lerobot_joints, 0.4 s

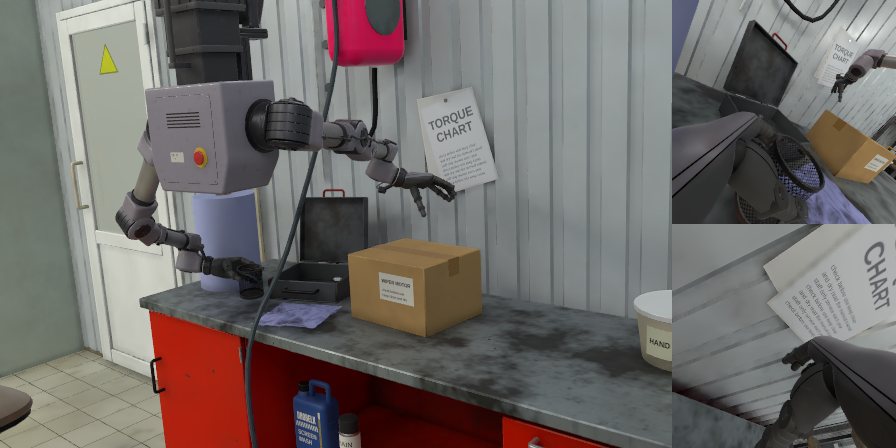R joints 75 -15 7 112 63 -130, 759 -165 302, 7 -60 -79, 90 -31 32, 96, tips 15 -12 123, 26 105 124, 5 106 125, -16 106 122, -40 102 103. L joints -6 39 69 127 -66 -34, 375 332 108, -6 -94 -34, -99 9 -7, 75, tips 15 -4 125, 25 -97 127, 5 -92 125, -15 -91 122, -37 -92 108. Torso joints 651. Base. Camera -1123 -1322 680, 75 63 -19, 63 -77 -7
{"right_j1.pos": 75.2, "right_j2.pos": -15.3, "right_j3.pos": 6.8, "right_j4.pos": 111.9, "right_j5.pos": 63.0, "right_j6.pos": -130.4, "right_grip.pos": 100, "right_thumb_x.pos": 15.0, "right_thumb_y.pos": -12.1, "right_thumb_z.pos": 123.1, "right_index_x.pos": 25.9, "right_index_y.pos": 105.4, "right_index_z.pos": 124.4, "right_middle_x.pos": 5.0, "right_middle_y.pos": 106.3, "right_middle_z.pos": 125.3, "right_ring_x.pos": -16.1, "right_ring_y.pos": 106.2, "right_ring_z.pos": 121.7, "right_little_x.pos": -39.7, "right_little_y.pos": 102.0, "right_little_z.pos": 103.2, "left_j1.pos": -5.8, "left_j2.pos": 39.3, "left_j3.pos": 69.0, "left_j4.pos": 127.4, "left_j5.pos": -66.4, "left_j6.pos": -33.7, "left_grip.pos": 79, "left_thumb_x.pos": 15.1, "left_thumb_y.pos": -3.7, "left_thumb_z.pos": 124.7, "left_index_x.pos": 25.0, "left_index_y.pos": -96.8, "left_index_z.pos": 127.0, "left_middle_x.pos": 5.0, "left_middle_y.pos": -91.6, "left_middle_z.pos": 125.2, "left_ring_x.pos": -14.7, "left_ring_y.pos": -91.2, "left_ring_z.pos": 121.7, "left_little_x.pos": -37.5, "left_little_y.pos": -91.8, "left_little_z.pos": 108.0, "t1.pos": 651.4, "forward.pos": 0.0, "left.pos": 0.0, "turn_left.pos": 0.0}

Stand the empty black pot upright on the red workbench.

{"right_j1.pos": 75.2, "right_j2.pos": -15.3, "right_j3.pos": 6.7, "right_j4.pos": 111.9, "right_j5.pos": 63.0, "right_j6.pos": -130.3, "right_grip.pos": 100, "right_thumb_x.pos": 15.0, "right_thumb_y.pos": -12.0, "right_thumb_z.pos": 123.1, "right_index_x.pos": 25.9, "right_index_y.pos": 105.4, "right_index_z.pos": 124.5, "right_middle_x.pos": 5.0, "right_middle_y.pos": 106.3, "right_middle_z.pos": 125.3, "right_ring_x.pos": -16.1, "right_ring_y.pos": 106.2, "right_ring_z.pos": 121.8, "right_little_x.pos": -39.7, "right_little_y.pos": 102.0, "right_little_z.pos": 103.2, "left_j1.pos": -2.5, "left_j2.pos": 35.5, "left_j3.pos": 59.5, "left_j4.pos": 125.7, "left_j5.pos": -70.7, "left_j6.pos": -33.8, "left_grip.pos": 63, "left_thumb_x.pos": 15.8, "left_thumb_y.pos": -25.2, "left_thumb_z.pos": 123.8, "left_index_x.pos": 28.0, "left_index_y.pos": -95.4, "left_index_z.pos": 127.1, "left_middle_x.pos": 5.0, "left_middle_y.pos": -82.5, "left_middle_z.pos": 124.3, "left_ring_x.pos": -14.7, "left_ring_y.pos": -90.0, "left_ring_z.pos": 121.8, "left_little_x.pos": -37.8, "left_little_y.pos": -91.9, "left_little_z.pos": 108.0, "t1.pos": 651.5, "forward.pos": -0.1, "left.pos": 0.0, "turn_left.pos": 0.0}
